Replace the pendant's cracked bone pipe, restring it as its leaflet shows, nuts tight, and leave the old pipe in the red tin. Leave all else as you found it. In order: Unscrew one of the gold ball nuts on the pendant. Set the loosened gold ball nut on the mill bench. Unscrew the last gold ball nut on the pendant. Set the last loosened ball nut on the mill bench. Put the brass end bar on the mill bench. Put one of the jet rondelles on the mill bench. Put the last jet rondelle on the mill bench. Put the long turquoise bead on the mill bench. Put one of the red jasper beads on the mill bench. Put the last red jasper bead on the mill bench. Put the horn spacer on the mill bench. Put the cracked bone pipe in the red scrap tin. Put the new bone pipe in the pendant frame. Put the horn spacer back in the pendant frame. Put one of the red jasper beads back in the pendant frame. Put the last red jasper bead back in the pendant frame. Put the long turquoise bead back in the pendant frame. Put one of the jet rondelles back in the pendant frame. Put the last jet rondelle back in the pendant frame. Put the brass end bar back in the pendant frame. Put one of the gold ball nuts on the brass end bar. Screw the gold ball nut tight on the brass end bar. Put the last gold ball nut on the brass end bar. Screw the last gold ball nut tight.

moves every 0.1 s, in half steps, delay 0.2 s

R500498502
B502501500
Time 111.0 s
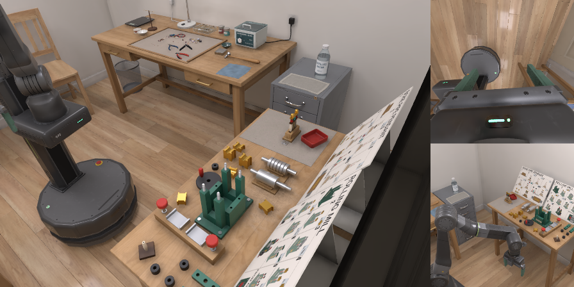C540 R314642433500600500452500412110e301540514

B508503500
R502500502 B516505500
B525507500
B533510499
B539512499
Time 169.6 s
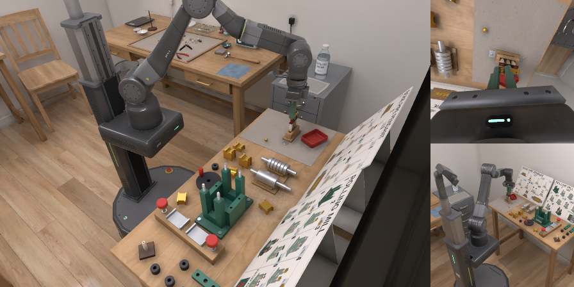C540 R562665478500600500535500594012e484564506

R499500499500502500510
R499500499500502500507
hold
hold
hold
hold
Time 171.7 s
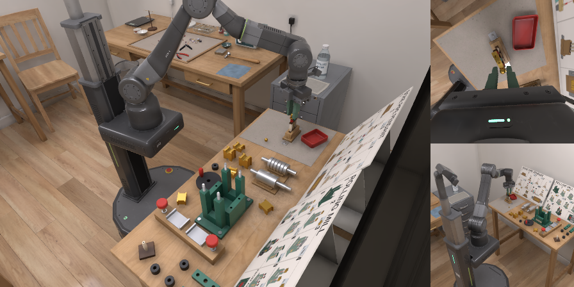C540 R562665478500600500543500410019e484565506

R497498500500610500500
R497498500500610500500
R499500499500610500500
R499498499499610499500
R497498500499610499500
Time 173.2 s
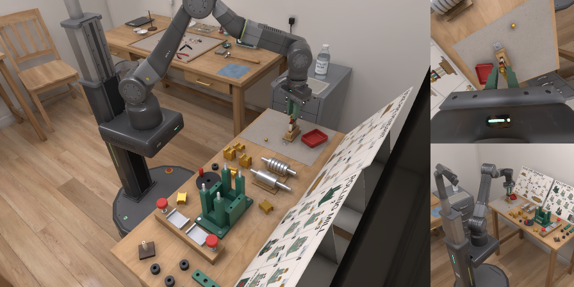C540 R562665478500600500457500590019e484564506

hold
hold
R497498500500498500481
hold
R497498500500500500500
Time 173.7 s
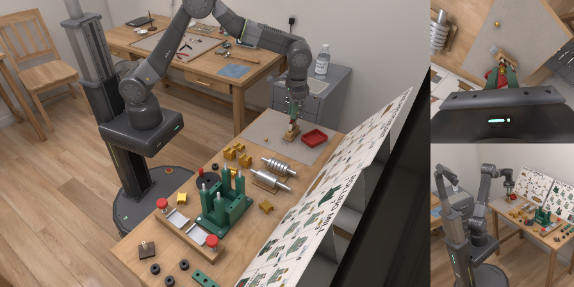C540 R562665478500600500495500600019e484564506

hold
hold
hold
R499500501500492500500
R499500501500454500500
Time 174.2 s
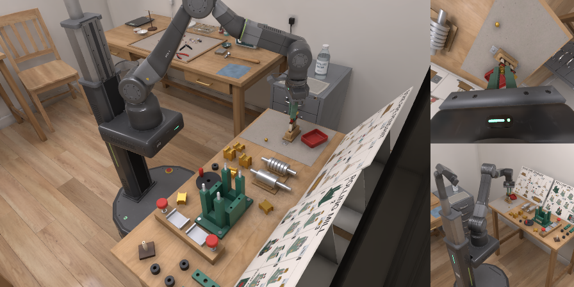C540 R562665478500600500494500600012e484564506

R497500500500412500500
R497500500501394499500
R497500500501390499500
R497500500501390501500
R499500501501390501500
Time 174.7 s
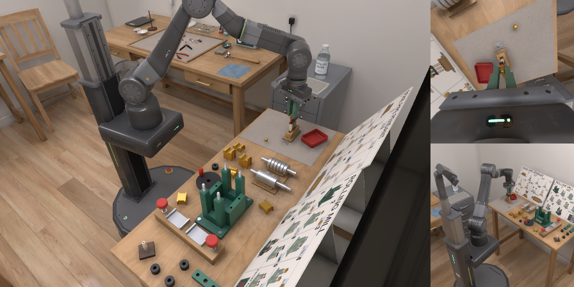C540 R562665478501600500427501568012e483564506

R499500501500390500500
R497500500500390500500
R497500500500390500500
R499500499500390500500
R497500500500390500500
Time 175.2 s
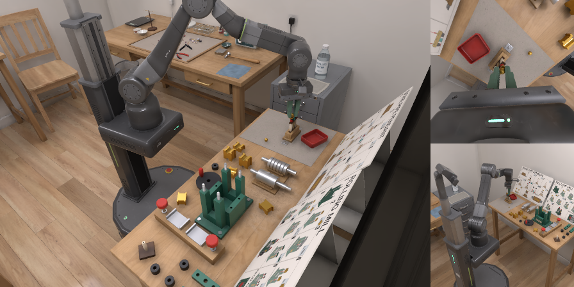C540 R562665478500600500402500481012e484564506

R497500500500390500500
R497500500500390500500
R499500499500392500500
R499500499500392500500
R497500500500390500500
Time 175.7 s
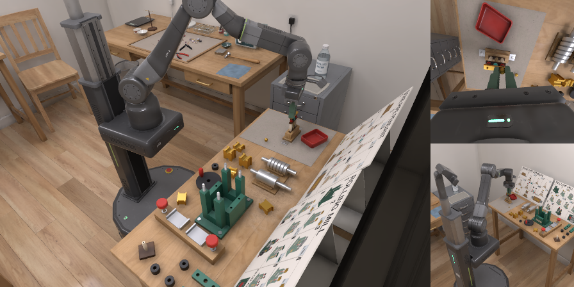C540 R562665478500600500477500403012e484564506

R497500500500390500500
R497500500500390500500
R497500500500390500500
R497500500500390500500
R497500500501390501500
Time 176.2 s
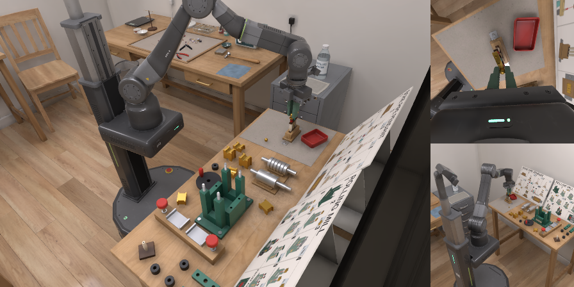C540 R562665478500600500565500424012e484564506

R497500500501390501500
R499500499500390500500
R499500499500390500500
R497500500500390500500
R497500500501390499500
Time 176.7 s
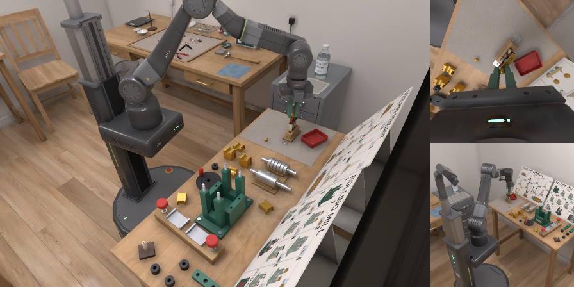C540 R562665478499600500598501519012e484565506

R497500500501390499500
R499500499500398500500
R499500499500436500500
hold
hold
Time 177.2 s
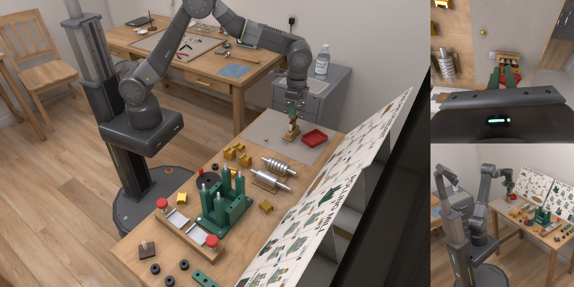C540 R562665478500600500537500593012e484565506

hold
R497500500500500500510
R497500500500500500507
hold
hold
hold
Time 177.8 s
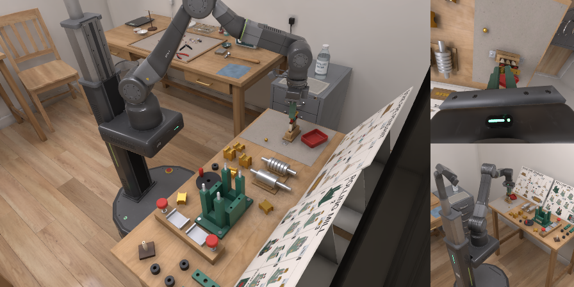C540 R562665478500600500535500594012e484565506

hold
R500496500499526499500
R500496500499570499500
R497498500501600499500
R497498500501610499500
